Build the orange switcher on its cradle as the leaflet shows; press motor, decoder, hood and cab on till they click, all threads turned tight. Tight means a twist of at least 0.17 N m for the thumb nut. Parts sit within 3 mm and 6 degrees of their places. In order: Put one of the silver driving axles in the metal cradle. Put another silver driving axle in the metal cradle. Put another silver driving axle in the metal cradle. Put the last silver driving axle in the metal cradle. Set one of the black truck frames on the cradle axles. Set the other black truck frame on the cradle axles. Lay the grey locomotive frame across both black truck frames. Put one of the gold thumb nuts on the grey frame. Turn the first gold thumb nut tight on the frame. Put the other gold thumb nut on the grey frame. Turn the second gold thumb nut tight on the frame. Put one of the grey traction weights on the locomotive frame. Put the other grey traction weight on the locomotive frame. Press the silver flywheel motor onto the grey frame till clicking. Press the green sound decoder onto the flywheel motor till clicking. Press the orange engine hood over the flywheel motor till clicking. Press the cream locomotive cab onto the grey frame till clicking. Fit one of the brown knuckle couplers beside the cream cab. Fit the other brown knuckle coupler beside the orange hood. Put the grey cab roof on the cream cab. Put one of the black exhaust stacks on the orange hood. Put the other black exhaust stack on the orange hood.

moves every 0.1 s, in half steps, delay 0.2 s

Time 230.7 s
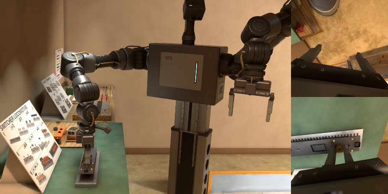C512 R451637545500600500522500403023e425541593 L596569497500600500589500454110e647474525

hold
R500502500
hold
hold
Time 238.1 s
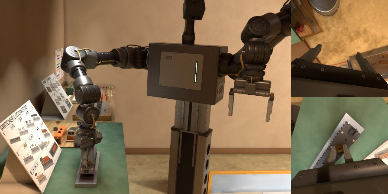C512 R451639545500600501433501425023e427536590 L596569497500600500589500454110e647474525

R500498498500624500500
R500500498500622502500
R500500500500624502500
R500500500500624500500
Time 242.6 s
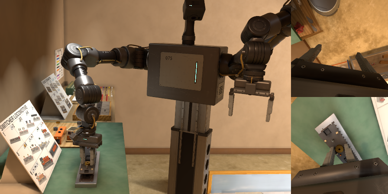C512 R451639545500600500401500516031e428532588 L596569497500600500589500454110e647474526

R500498500500376500500e500498500
R500500500500376500500e498498500
R500500502500376500500e497504503
R500500500500376500500
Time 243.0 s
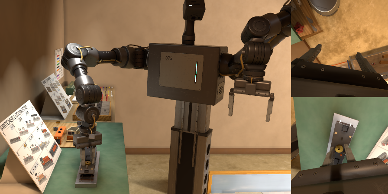C512 R451639545500600500424500435031e428532588 L596569497500600500589500454110e647474525

R500500500500378500500
R500500500500384500484
R500500502502424500500
hold
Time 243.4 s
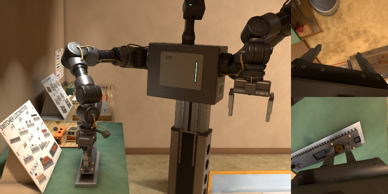C512 R451639545500600500499500400031e429531588 L596569497500600500589500454110e647474525

hold
hold
hold
hold
hold
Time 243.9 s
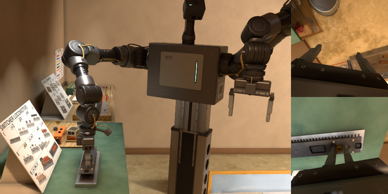C512 R451639545500600501523501403023e430529587 L596569497500600500589500454110e647474525

R500500500500548500500
R500500500500596500500
R500500500500620500500
R500500500498624500500
R500500500498624500500
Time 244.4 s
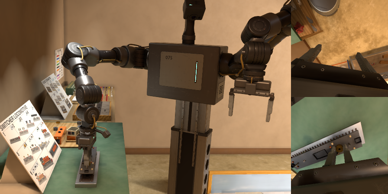C512 R451639545500600501481501402023e429531587 L596569497500600500589500454110e647474525

R500500500500624500500
R500500500500624500500
R500500500500624500500
R500500500500624500500
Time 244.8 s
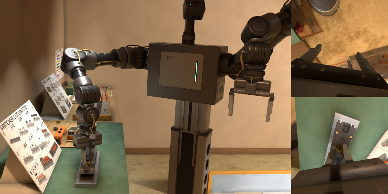C512 R451639545500600500413501451023e426537590 L596569497500600500589500454110e647474525

R500500498500624502500e498516507
R500500500500622502500
R500500500500622502500
R500500500500624500500
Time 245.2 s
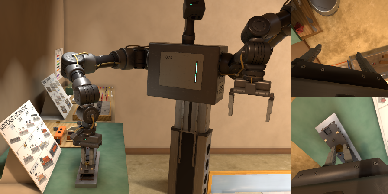C512 R451639545500600500406500534023e425542592 L596569497500600500589500454110e647474525

R500500500500624500500e499512502
R500500500500624500500e499500502
R500500500500624502500
R500500500500624500500e500496500
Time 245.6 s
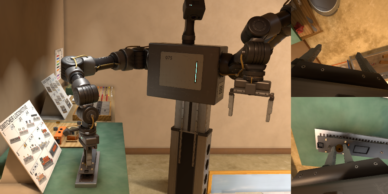C512 R451639545500600500465500594023e424545594 L596569497500600500589500454110e647474525

R500500500500624500500
R500500500500624500500e500498500
R500500500502624500500e501498498
R500500500502624500500
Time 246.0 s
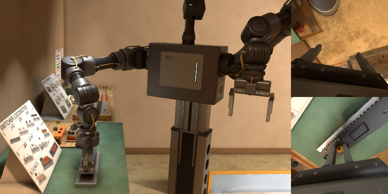C512 R451639545500600500548500587023e424545594 L596569497500600500589500454110e647474525

R500500500500624500500e500498500
R500500500500624500500
R500500500500624500500e500496500
R500500500500624500500e500498500
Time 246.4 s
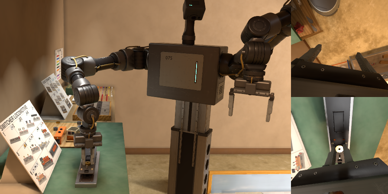C512 R451639545500600500600500509023e425546593 L596569497500600500589500454110e647474525

R500500500500616500510
R500500500500576500509
R500500500500532500500
hold
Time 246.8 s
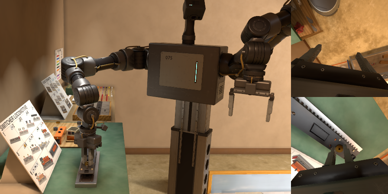C512 R451639545500600500579500439032e425547594 L596569497500600500589500454110e647474525

hold
hold
R500500500500450498500
R500500500500402498500e501476494
